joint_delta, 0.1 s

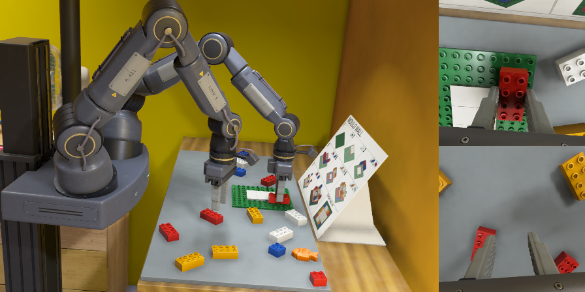R joints -24 41 -6 112 -26 36 57, 408 -85 100, 0 0 -100, -29 -96 0, 39. L joints -17 63 -17 72 -6 49 17, 580 115 52, 0 0 -100, 6 -100 0, 31. Torso joints 549. Base. Camera 475 -1299 666, -6 95 -32, 99 9 7

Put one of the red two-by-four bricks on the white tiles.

L502503500500500496499487 B500500500
